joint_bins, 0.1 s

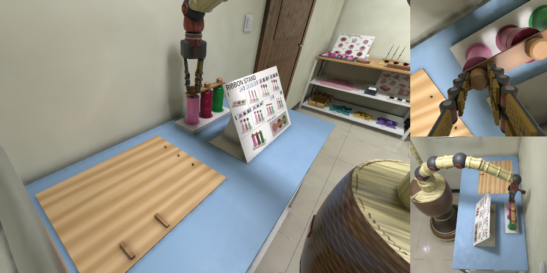R joints 17 47 15 52 0 66 -165, 774 -232 976, -1 0 -100, -54 -84 0, 28. Torso joints 240. Base. Camera 288 416 1262, 44 -70 -55, -83 -56 5

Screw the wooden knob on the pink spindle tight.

128 128 128 128 128 128 173 35 128 128 128 128
